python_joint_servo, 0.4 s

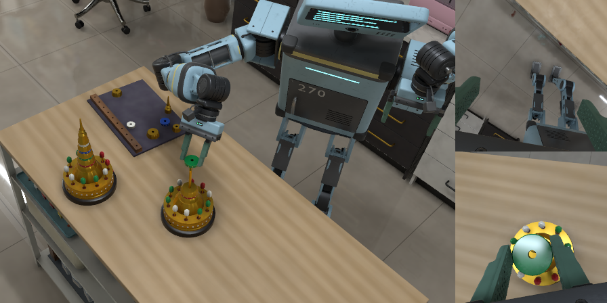R joints 90 49 -48 110 -123 99 50, 568 -290 255, 54 -4 -84, -7 -100 0, 43. L joints 8 143 43 108 144 -89 45, 365 234 427, 0 0 -100, 0 -100 0, 110. Torso joints 453. Base. Camera 1525 57 1356, -67 -17 -72, -34 94 9
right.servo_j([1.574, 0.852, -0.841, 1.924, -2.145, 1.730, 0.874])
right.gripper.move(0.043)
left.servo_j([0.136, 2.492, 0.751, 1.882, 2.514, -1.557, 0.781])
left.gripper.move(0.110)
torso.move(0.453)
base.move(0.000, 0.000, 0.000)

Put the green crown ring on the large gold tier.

right.servo_j([1.573, 0.844, -0.846, 1.900, -2.156, 1.711, 0.859])
right.gripper.move(0.033)
